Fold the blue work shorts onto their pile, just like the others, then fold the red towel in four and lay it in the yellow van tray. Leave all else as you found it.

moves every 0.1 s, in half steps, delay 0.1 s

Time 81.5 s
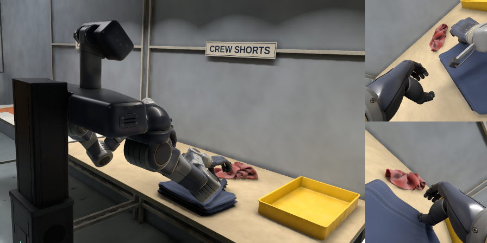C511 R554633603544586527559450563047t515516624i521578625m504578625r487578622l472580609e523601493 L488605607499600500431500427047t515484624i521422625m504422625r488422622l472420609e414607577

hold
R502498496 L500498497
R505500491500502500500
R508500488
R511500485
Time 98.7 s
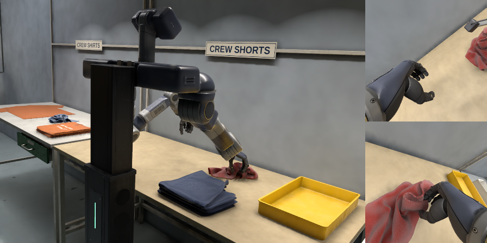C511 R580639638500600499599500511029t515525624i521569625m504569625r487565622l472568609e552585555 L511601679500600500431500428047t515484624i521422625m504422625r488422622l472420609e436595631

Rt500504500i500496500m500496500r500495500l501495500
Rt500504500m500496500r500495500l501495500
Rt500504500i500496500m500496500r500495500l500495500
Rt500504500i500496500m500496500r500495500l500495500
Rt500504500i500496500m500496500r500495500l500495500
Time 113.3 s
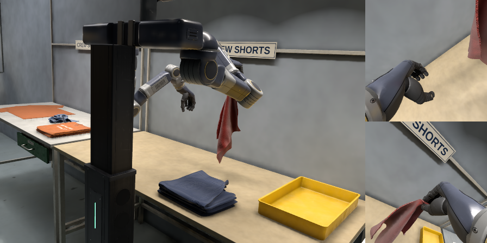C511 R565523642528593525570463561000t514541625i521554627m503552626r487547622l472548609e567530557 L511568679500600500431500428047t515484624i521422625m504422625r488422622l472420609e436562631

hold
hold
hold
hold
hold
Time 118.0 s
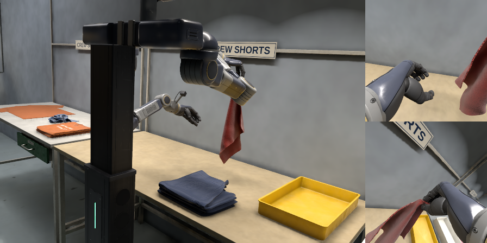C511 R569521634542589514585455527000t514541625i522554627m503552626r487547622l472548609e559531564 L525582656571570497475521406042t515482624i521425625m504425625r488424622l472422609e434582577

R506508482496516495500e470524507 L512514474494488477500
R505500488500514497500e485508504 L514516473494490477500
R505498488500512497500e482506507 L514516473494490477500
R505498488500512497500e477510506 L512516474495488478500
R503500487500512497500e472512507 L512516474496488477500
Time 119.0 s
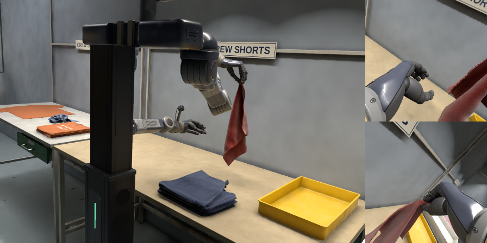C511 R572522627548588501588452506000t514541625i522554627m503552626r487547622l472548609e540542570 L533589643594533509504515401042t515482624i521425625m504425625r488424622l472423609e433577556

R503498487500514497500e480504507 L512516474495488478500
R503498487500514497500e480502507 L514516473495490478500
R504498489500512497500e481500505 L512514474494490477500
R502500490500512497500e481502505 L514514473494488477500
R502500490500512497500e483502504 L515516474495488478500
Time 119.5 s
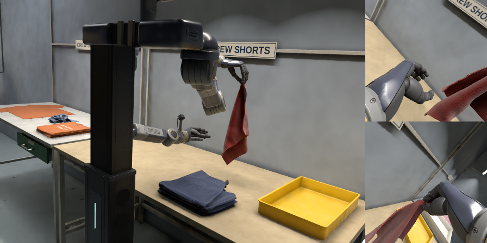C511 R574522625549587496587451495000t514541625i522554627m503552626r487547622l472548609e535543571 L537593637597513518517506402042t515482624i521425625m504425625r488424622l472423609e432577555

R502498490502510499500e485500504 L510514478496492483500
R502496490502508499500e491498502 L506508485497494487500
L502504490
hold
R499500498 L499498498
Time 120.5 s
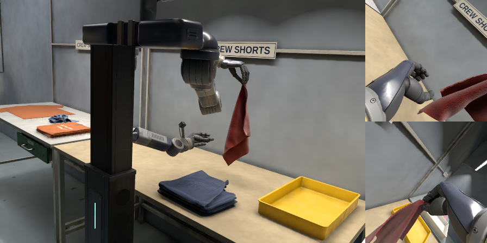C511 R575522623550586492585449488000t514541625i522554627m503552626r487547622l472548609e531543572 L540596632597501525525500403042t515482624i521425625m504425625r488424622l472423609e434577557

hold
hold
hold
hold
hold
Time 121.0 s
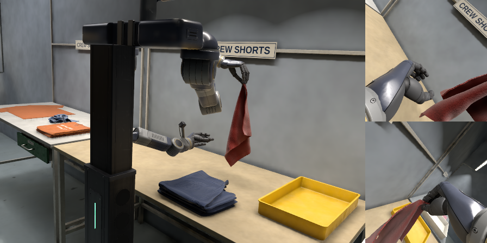C511 R575522623550586492585449488000t514541625i522554627m503552626r487547622l472548609e531543572 L540596632597501525525500403042t515482624i521425625m504425625r488424622l472423609e434577557

hold
hold
hold
hold
hold
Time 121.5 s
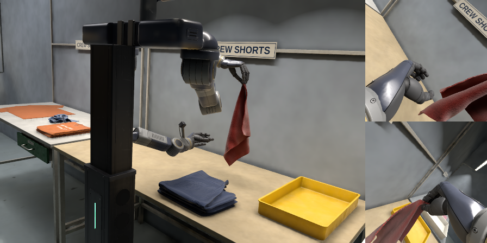C511 R575522623550586492585449488000t514541625i522554627m503552626r487547622l472548609e531543572 L540596632597501525525500403042t515482624i521425625m504425625r488424622l472423609e434577557

hold
hold
hold
B500504500
B499513500
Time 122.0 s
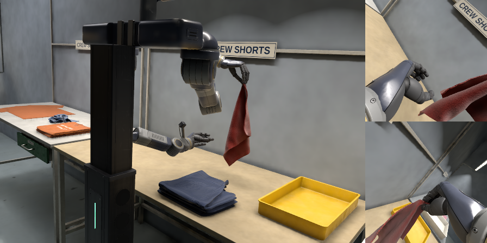C511 R575522623550586492585449488000t514541625i522554627m503552626r487547622l472548609e531543572 L540596632597501525525500403042t515482624i521425625m504425625r488424622l472423609e434577557

B499523500
B499532499
B499541499
B498548499
B498553499
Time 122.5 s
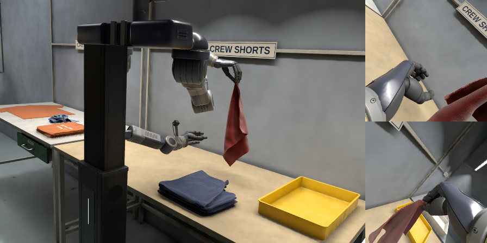C511 R565522631550586492585450487000t514541625i522554627m503552626r487547622l472548609e521543581 L530596641597501525525500403042t515482624i521425625m504425625r488424622l472423609e423577566

B498557499
B498560499
B497562499
B497561499
B498559499
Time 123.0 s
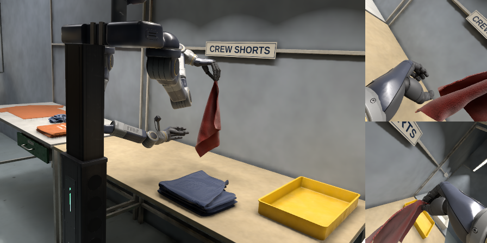C511 R541522652550586492585450487000t514541625i522554627m503552626r487547622l472548609e497543602 L506596662597501524524500403042t515482624i521425625m504425625r488424622l472423609e399577587

B498555499
B498551499
B498544499
B499536500
B499528500
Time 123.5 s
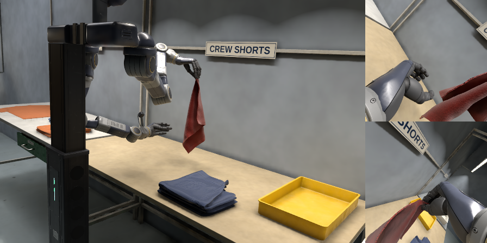C511 R519522672550586492585449487000t514541625i522554627m503552626r487547622l472548609e476543621 L484596682597500524524500403042t515482624i521425625m504425625r488424622l472423609e378577606

B499519500
B500509500
hold
hold
hold
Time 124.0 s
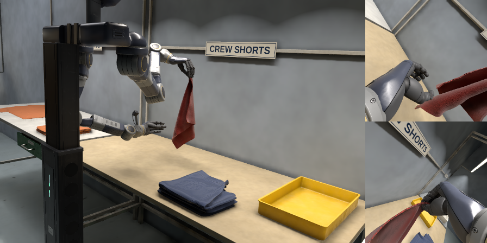C511 R512522678550586492585449487000t514541625i522554627m503552626r487547622l472548609e469543627 L477596687597500524524500403042t515482624i521425625m504425625r488424622l472423609e371577612

hold
hold
hold
hold
hold
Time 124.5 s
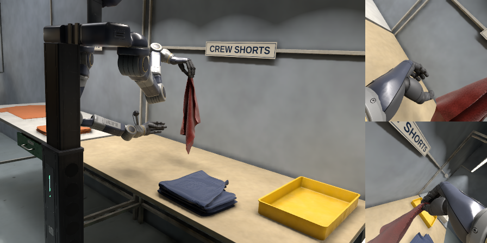C511 R513522677550586492585449487000t514541625i522554627m503552626r487547622l472548609e469543627 L478596687597500524524500403042t515482624i521425625m504425625r488424622l472423609e371577612

hold
hold
hold
hold
hold
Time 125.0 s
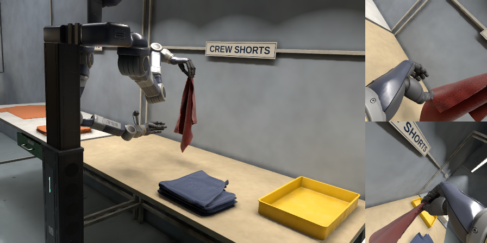C511 R513522677550586492585449487000t514541625i522554627m503552626r487547622l472548609e469543627 L478596687597501524524500403042t515482624i521425625m504425625r488424622l472423609e371577612

hold
hold
hold
hold
hold
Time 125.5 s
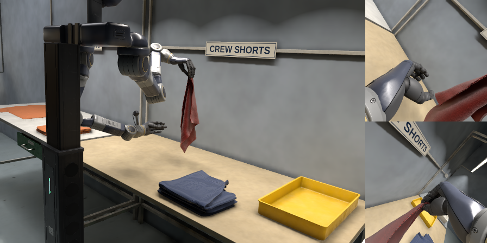C511 R513522677550586492585449487000t514541625i522554627m503552626r487547622l472548609e469543627 L478596687597501524524500403042t515482624i521425625m504425625r488424622l472423609e371577612

hold
hold
hold
hold
hold
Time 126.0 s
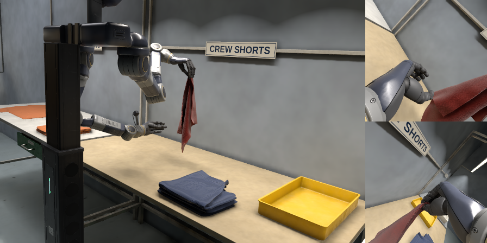C511 R513522677550586492585449487000t514541625i522554627m503552626r487547622l472548609e469543627 L478596687597501524524500403042t515482624i521425625m504425625r488424622l472423609e371577612

hold
hold
hold
hold
hold
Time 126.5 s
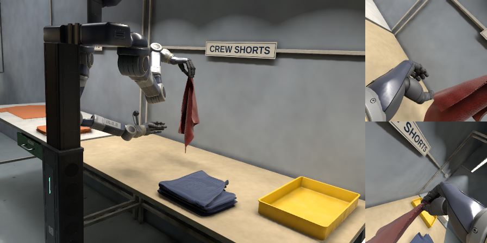C511 R513522677550586492585449487000t514541625i522554627m503552626r487547622l472548609e469543627 L478596687597501524524500403042t515482624i521425625m504425625r488424622l472423609e371577612

hold
hold
hold
hold
hold
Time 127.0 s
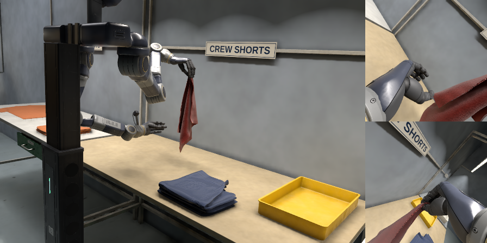C511 R513522677550586492585449487000t514541625i522554627m503552626r487547622l472548609e469543627 L478596687597501524524500403042t515482624i521425625m504425625r488424622l472423609e371577612

hold
hold
hold
hold
hold
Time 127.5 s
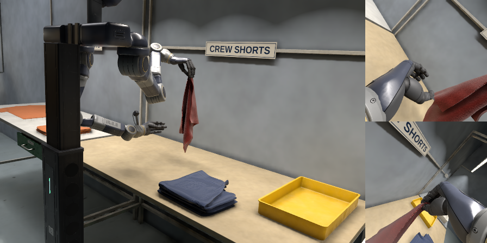C511 R513522677550586492585449487000t514541625i522554627m503552626r487547622l472548609e469543627 L478596687597501524524500403042t515482624i521425625m504425625r488424622l472423609e371577612

hold
hold
hold
hold
hold
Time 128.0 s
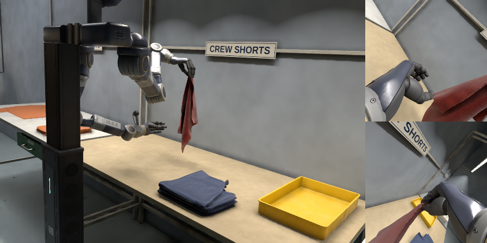C511 R513522677550586492585449487000t514541625i522554627m503552626r487547622l472548609e469543627 L478596687597501524524500403042t515482624i521425625m504425625r488424622l472423609e371577612

hold
hold
hold
hold
hold
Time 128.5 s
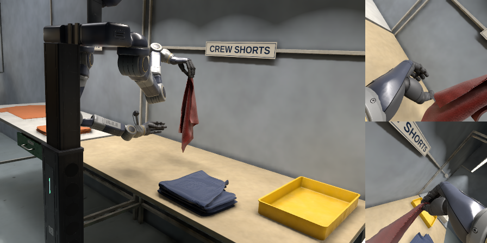C511 R513522677550586492585449487000t514541625i522554627m503552626r487547622l472548609e469543627 L478596687597501524524500403042t515482624i521425625m504425625r488424622l472423609e371577612

hold
hold
hold
hold
hold
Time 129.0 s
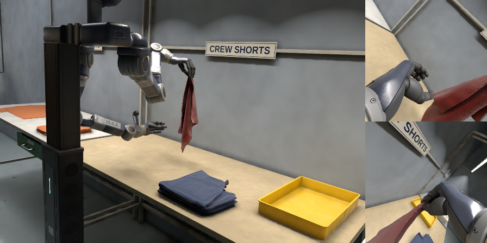C511 R513522677550586492585449487000t514541625i522554627m503552626r487547622l472548609e469543627 L478596687597501524524500403042t515482624i521425625m504425625r488424622l472423609e371577612

hold
hold
hold
hold
hold
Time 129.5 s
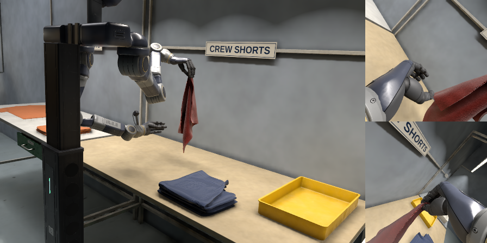C511 R513522677550586492585449487000t514541625i522554627m503552626r487547622l472548609e469543627 L478596687597501524524500403042t515482624i521425625m504425625r488424622l472423609e371577612

hold
hold
hold
hold
hold
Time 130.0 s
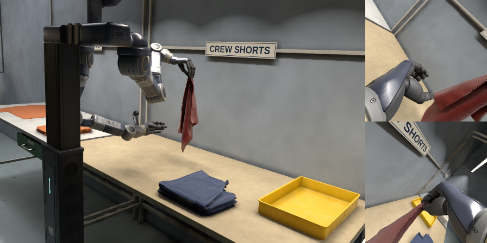C511 R513522677550586492585449487000t514541625i522554627m503552626r487547622l472548609e469543627 L478596687597501524524500403042t515482624i521425625m504425625r488424622l472423609e371577612

hold
hold
hold
hold
hold
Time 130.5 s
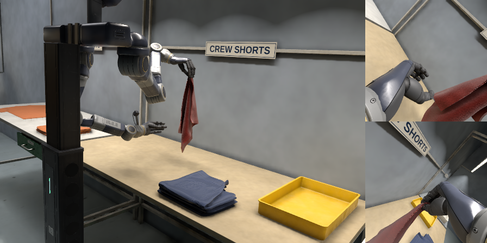C511 R513522677550586492585449487000t514541625i522554627m503552626r487547622l472548609e469543627 L478596687597501524524500403042t515482624i521425625m504425625r488424622l472423609e371577612

hold
hold
hold
hold
hold
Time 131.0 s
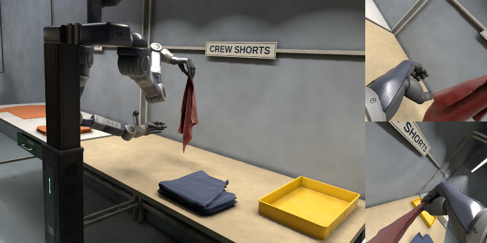C511 R513522677550586492585449487000t514541625i522554627m503552626r487547622l472548609e469543627 L478596687597501524524500403042t515482624i521425625m504425625r488424622l472423609e371577612

hold
hold
hold
hold
hold
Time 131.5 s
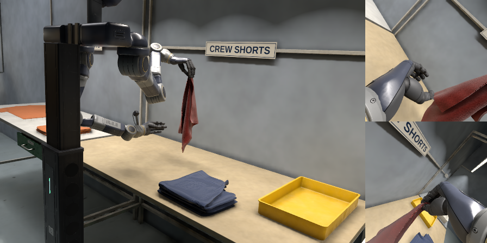C511 R513522677550586492585449487000t514541625i522554627m503552626r487547622l472548609e469543627 L478596687597501524524500403042t515482624i521425625m504425625r488424622l472423609e371577612

hold
hold
hold
hold
hold
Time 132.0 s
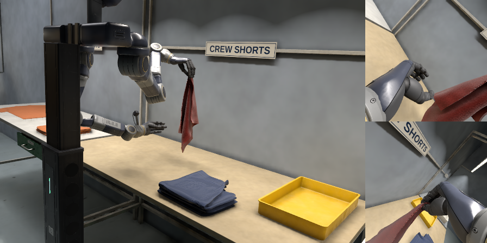C511 R513522677550586492585449487000t514541625i522554627m503552626r487547622l472548609e469543627 L478596687597501524524500403042t515482624i521425625m504425625r488424622l472423609e371577612

hold
hold
L502498493498494501500
L507498486498490504500
L512498480497484505500
L516498476495478507500
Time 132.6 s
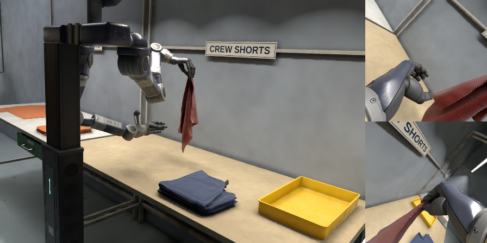C511 R513522677550586492585449487000t514541625i522554627m503552626r487547622l472548609e469543627 L479596686596502528528499404042t515482624i521425625m504425625r488424622l472423609e373577610

L521498475495476509500
L521496475496476508500
L519496476496476508500
L519496476494476508500
L519496476494478508500
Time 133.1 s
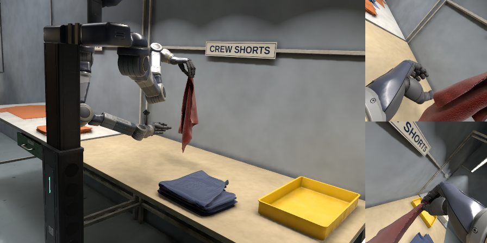C511 R513522677550586492585449487000t514541625i522554627m503552626r487547622l472548609e469543627 L484596681587511548548498412042t515482624i521425625m504425625r488424622l472423609e389569597

L519496476496478508500
L518496477496476508500
L519496476495476507500
L519498476495476507500
L519498479496478508500
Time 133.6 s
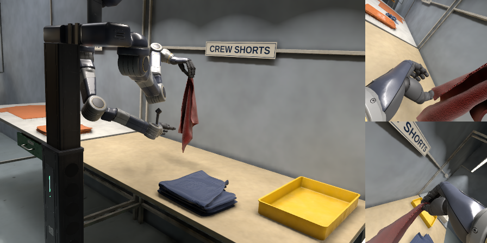C511 R513522677550586492585449487000t514541625i522554627m503552626r487547622l472548609e469543627 L489596675573520565567499426042t515482624i521425625m504425625r488424622l472423609e406559592

L514498483495482507500
L510496487495488504500
L504498492498494501500
hold
L497500500500500500500
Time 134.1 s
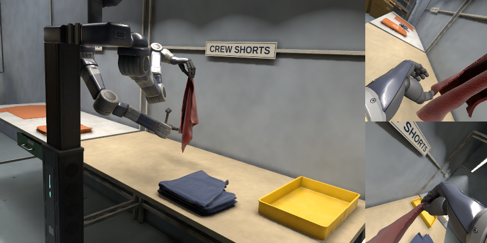C511 R513522677550586492585450487000t514541625i522554627m503552626r487547622l472548609e469543627 L492595672562526574577500436042t515482624i521425625m504425625r488424622l472423609e417552594

hold
hold
hold
hold
hold
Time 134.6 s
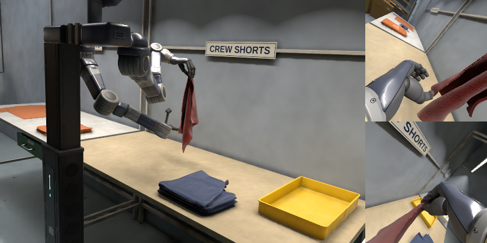C511 R513522677550586492585449487000t514541625i522554627m503552626r487547622l472548609e469543627 L492596672562526574577500436042t515482624i521425625m504425625r488424622l472423609e417552594

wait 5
L501498502
L505500506
L512502511498502501500
L516504513
L516502516498502501500
